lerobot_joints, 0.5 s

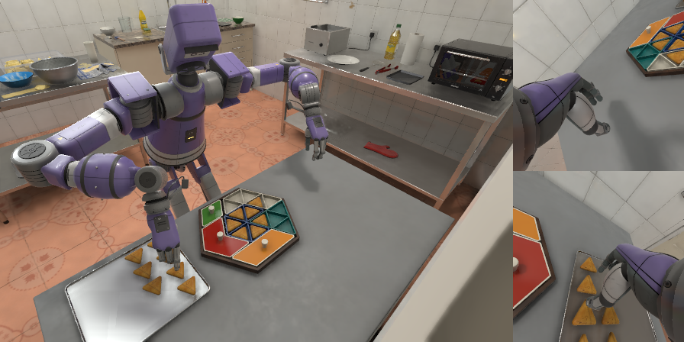R joints 99 76 -82 126 46 -76 74, 471 -316 951, -2 -4 -100, 95 -32 0, 40, tips 15 9 124, 15 84 126, 6 44 74, -10 40 66. L joints 93 88 -66 126 78 -56 21, 439 299 1008, 0 0 -100, -94 35 0, 50, tips 15 -15 125, 24 -79 126, 7 -79 125, -10 -40 66. Torso joints 434. Base. Camera 949 -449 1602, -58 53 -62, 66 75 2
{"right_j1.pos": 98.9, "right_j2.pos": 76.3, "right_j3.pos": -81.8, "right_j4.pos": 125.9, "right_j5.pos": 46.1, "right_j6.pos": -75.6, "right_j7.pos": 73.7, "right_grip.pos": 41, "right_thumb_x.pos": 14.6, "right_thumb_y.pos": 9.4, "right_thumb_z.pos": 124.3, "right_index_x.pos": 15.2, "right_index_y.pos": 84.5, "right_index_z.pos": 125.5, "right_middle_x.pos": 6.1, "right_middle_y.pos": 43.6, "right_middle_z.pos": 74.0, "right_ring_x.pos": -10.2, "right_ring_y.pos": 40.4, "right_ring_z.pos": 65.9, "left_j1.pos": 93.4, "left_j2.pos": 88.4, "left_j3.pos": -66.4, "left_j4.pos": 126.3, "left_j5.pos": 78.3, "left_j6.pos": -56.3, "left_j7.pos": 20.8, "left_grip.pos": 52, "left_thumb_x.pos": 15.0, "left_thumb_y.pos": -14.5, "left_thumb_z.pos": 124.6, "left_index_x.pos": 24.1, "left_index_y.pos": -79.3, "left_index_z.pos": 125.9, "left_middle_x.pos": 6.5, "left_middle_y.pos": -79.1, "left_middle_z.pos": 125.5, "left_ring_x.pos": -10.1, "left_ring_y.pos": -40.0, "left_ring_z.pos": 65.9, "t1.pos": 434.0, "forward.pos": 0.0, "left.pos": 0.0, "turn_left.pos": 0.0}

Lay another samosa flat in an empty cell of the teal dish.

{"right_j1.pos": 95.6, "right_j2.pos": 81.7, "right_j3.pos": -80.5, "right_j4.pos": 117.3, "right_j5.pos": 46.9, "right_j6.pos": -69.0, "right_j7.pos": 74.2, "right_grip.pos": 41, "right_thumb_x.pos": 14.7, "right_thumb_y.pos": 9.3, "right_thumb_z.pos": 124.3, "right_index_x.pos": 15.1, "right_index_y.pos": 84.5, "right_index_z.pos": 125.5, "right_middle_x.pos": 6.1, "right_middle_y.pos": 43.6, "right_middle_z.pos": 74.1, "right_ring_x.pos": -10.0, "right_ring_y.pos": 40.3, "right_ring_z.pos": 65.1, "left_j1.pos": 93.4, "left_j2.pos": 88.4, "left_j3.pos": -66.3, "left_j4.pos": 126.2, "left_j5.pos": 78.2, "left_j6.pos": -56.4, "left_j7.pos": 20.8, "left_grip.pos": 51, "left_thumb_x.pos": 15.1, "left_thumb_y.pos": -14.3, "left_thumb_z.pos": 124.6, "left_index_x.pos": 24.1, "left_index_y.pos": -79.4, "left_index_z.pos": 125.9, "left_middle_x.pos": 6.2, "left_middle_y.pos": -79.0, "left_middle_z.pos": 125.4, "left_ring_x.pos": -10.1, "left_ring_y.pos": -39.9, "left_ring_z.pos": 65.9, "t1.pos": 433.9, "forward.pos": -0.1, "left.pos": 0.0, "turn_left.pos": 0.0}
